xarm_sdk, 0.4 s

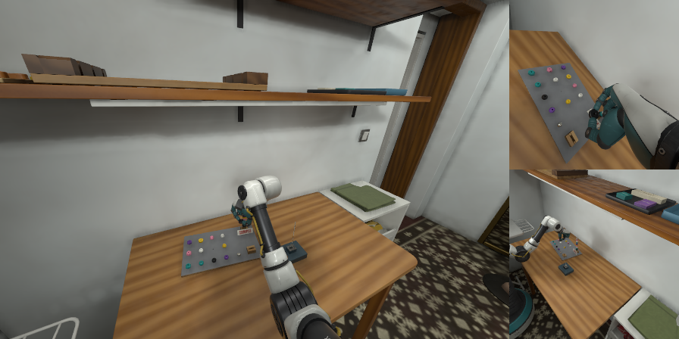R 614 -276 156, 0 0 -100, 95 30 0, 8, tips 18 31 106, 18 62 107, 7 45 63, -10 42 56, -22 42 51. Base. Camera 106 -47 628, 80 -44 -40, -47 -88 3
arm.set_servo_cartesian([613.6, -275.7, 156.5, 179.7, -0.1, 107.7])
arm.set_gripper_position(67)
arm.move_thumb(17.6, 31.1, 106.2)
arm.move_index(18.3, 62.2, 107.4)
arm.move_middle(6.5, 45.2, 62.9)
arm.move_ring(-10.3, 42.0, 56.2)
arm.move_little(-22.0, 41.8, 50.7)
base.move(0.0, 0.0, 0.0)

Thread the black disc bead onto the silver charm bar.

arm.set_servo_cartesian([569.1, -355.6, 185.5, 180.1, -0.3, 107.8])
arm.set_gripper_position(0)
arm.move_thumb(18.1, 33.3, 104.3)
arm.move_index(19.1, 56.4, 105.2)
arm.move_ring(-10.6, 42.2, 56.0)
arm.move_little(-21.6, 41.8, 50.5)
base.move(0.0, 0.1, 0.0)
